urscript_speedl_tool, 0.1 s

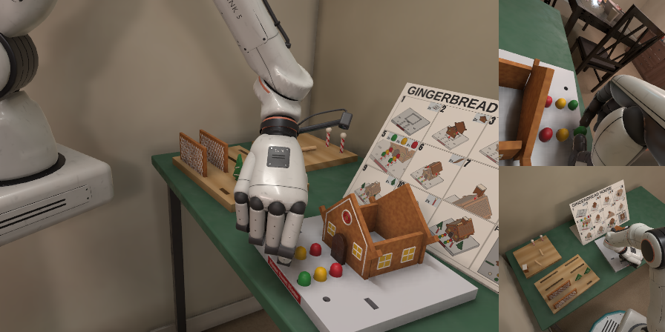R 66 368 529, 0 100 -1, -12 -1 -99, 4, tips 24 47 154, 25 83 157, 9 62 99, -14 58 88, -30 56 80. Base. Camera 1181, 1 37 93, 100 -3 0

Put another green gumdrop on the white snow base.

speedl(in_tool([0.000, 0.001, 0.006, 0.00, 0.00, 0.00]), a=5)
rq_move(253)
set_thumb([0.000, 0.000, 0.000])
set_index([0.000, 0.000, 0.000])
set_middle([0.000, 0.000, 0.000])
set_ring([0.000, 0.000, 0.000])
set_little([0.000, 0.000, 0.000])
set_base([0.000, 0.000, 0.00])
